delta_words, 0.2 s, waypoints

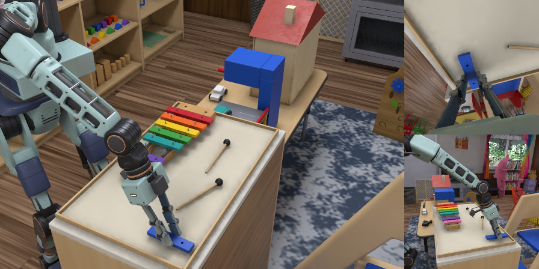R -79 847 767, 35 91 -20, 49 0 87, 27. Camera 888, 0 58 81, 100 0 0

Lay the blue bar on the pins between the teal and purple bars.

R left 1 up 33 away 4 tipaway 0 close 9
